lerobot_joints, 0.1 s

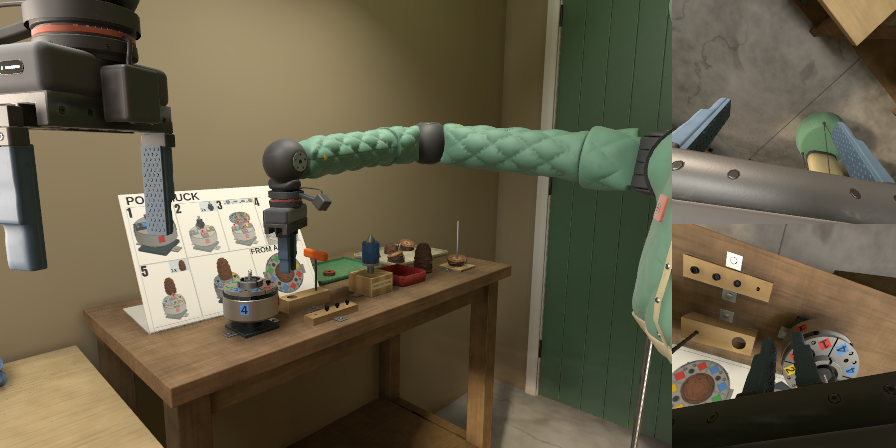R joints 97 26 -97 94 -84 85 67, 808 6 125, 0 0 -100, -1 100 0, 19. L joints -22 122 20 100 118 -80 19, 705 567 293, 0 0 -100, 0 -100 0, 110. Torso joints 628. Base. Camera 446 827 350, 30 -94 -16, -95 -30 -1
{"right_j1.pos": 97.2, "right_j2.pos": 25.7, "right_j3.pos": -97.2, "right_j4.pos": 93.8, "right_j5.pos": -84.3, "right_j6.pos": 85.2, "right_j7.pos": 66.8, "right_grip.pos": 17, "left_j1.pos": -22.3, "left_j2.pos": 121.7, "left_j3.pos": 20.2, "left_j4.pos": 100.1, "left_j5.pos": 117.9, "left_j6.pos": -79.9, "left_j7.pos": 19.4, "left_grip.pos": 100, "t1.pos": 627.6, "forward.pos": 0.0, "left.pos": 0.0, "turn_left.pos": 0.0}

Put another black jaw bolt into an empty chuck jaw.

{"right_j1.pos": 97.0, "right_j2.pos": 30.6, "right_j3.pos": -98.5, "right_j4.pos": 101.0, "right_j5.pos": -85.5, "right_j6.pos": 83.8, "right_j7.pos": 88.5, "right_grip.pos": 17, "left_j1.pos": -22.4, "left_j2.pos": 121.8, "left_j3.pos": 20.3, "left_j4.pos": 100.0, "left_j5.pos": 117.9, "left_j6.pos": -79.9, "left_j7.pos": 19.4, "left_grip.pos": 100, "t1.pos": 627.7, "forward.pos": 0.0, "left.pos": 0.1, "turn_left.pos": 0.1}
